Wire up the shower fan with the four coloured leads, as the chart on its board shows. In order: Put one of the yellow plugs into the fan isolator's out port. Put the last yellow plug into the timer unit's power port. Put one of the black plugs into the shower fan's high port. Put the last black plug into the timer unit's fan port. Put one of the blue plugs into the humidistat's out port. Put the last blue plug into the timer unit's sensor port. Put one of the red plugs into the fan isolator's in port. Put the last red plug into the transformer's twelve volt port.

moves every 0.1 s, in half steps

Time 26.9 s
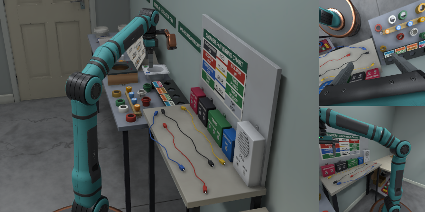C527 R490688735500600500484500599110

R498498498
R495496493500500498500
R492492489501498494490
R483484477502494488500
R473476463505490481489
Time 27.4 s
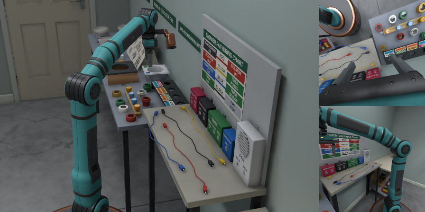C527 R489687734502600500483500599100

R463470450507488471500
R454464440510486463490
R449458434510484459500
R448456431511482457489
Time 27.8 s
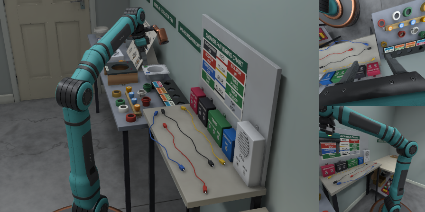C527 R483682725520598505476500597079

R447454430512482459500
R445454431513482459489
R444454430515482459500
R443454431516482459490
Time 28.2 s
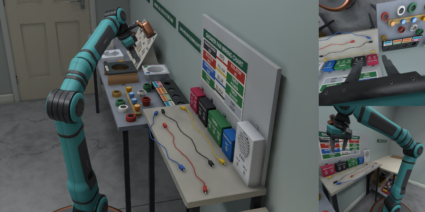C527 R476676716539591513467500594057

R445452432518482461500
R444452432519482461492
R445454437519482462500
R449456441518484466495
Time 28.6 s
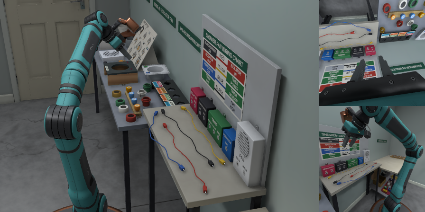C527 R466668704558576528457500590039

R454462452516486472500
R462470460512488476500
R470478472510492482500
R480484482506494488500
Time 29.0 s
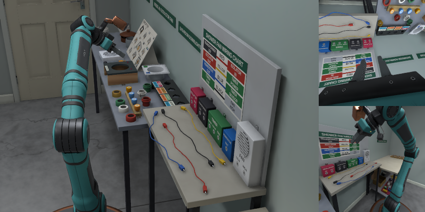C527 R459662696567564538450500587034

R486490490504496494500
R492494496502498498497
R494498500500500498497
hold
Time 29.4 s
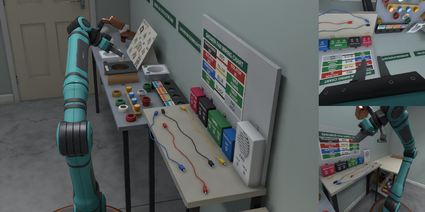C527 R458661695568562540449500586031

hold
R498500500500500500500
hold
hold
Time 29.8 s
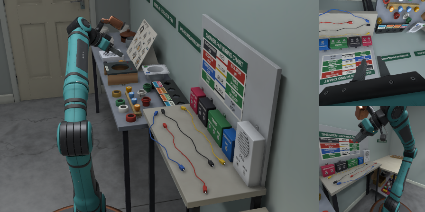C527 R458661695568561540449500586031

hold
R498498502
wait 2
R496496502
R494496502
hold
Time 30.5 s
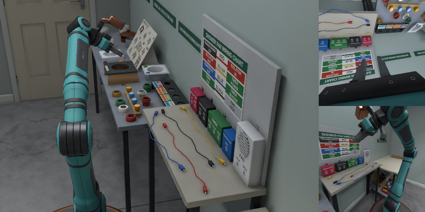C527 R458661695568561540449500586031

hold
R498500502
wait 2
E510509
E535530
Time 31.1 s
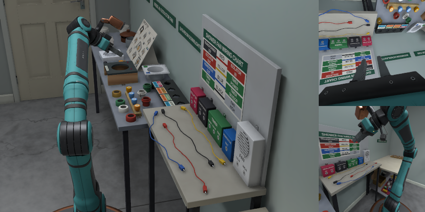C527 R458661695568561540449500586031

E569558
E599583
E614596
E609592
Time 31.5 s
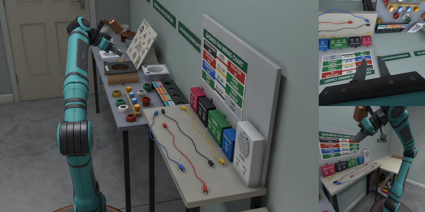C527 R458661695568561540449500586031

E583571
hold
hold
hold
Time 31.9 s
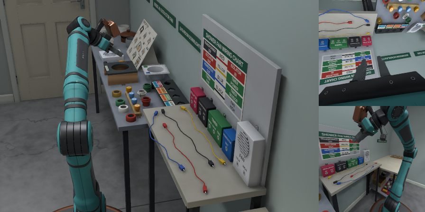C527 R458661695568561540449500586031

hold
hold
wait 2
R502504504500496500503
R512514507500492500504
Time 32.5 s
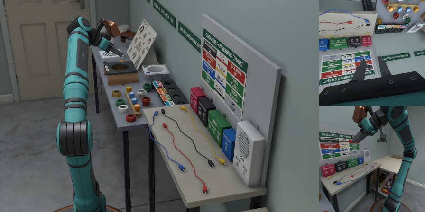C527 R458661695567561541448500586035

R529530515500484500500
R544546520499478502503
R556556524499472502500
R561562527499470502500
